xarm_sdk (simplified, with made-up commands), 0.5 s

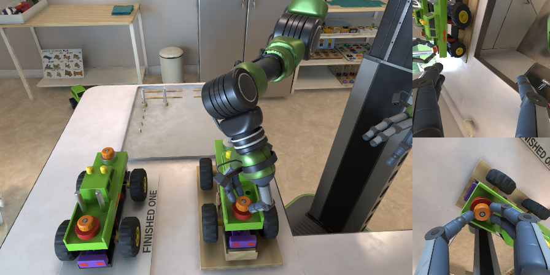R 658 33 1085, 0 -5 -100, 5 -100 5, 27, tips 0 -21 144, 12 23 146, -12 22 146. L 298 141 1100, 65 -24 -72, -68 25 -69, 126, tips 0 75 145, 12 -74 147, -12 -74 147. Base. Camera 965 287 1567, -49 -61 -63, -78 63 0
right.set_servo_cartesian([657.6, 32.8, 1085.3, 177.0, 0.0, 3.0])
right.set_gripper_position(183)
right.move_thumb(0.0, -21.4, 143.7)
right.move_index(11.5, 23.3, 146.3)
right.move_middle(-11.5, 22.5, 146.3)
left.set_servo_cartesian([298.4, 141.2, 1099.8, -136.0, 0.1, -110.0])
left.set_gripper_position(850)
left.move_thumb(0.0, 75.2, 145.4)
left.move_index(11.5, -74.1, 146.5)
left.move_middle(-11.5, -74.1, 146.5)
base.move(0.0, 0.0, 0.0)

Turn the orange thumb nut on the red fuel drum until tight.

right.set_servo_cartesian([656.5, 33.2, 1086.2, 177.9, 0.1, 44.8])
right.set_gripper_position(0)
right.move_thumb(0.0, 1.7, 133.9)
right.move_index(11.5, 2.5, 138.8)
right.move_middle(-11.5, 1.5, 138.8)
left.set_servo_cartesian([298.4, 141.7, 1099.9, -136.0, 0.1, -110.0])
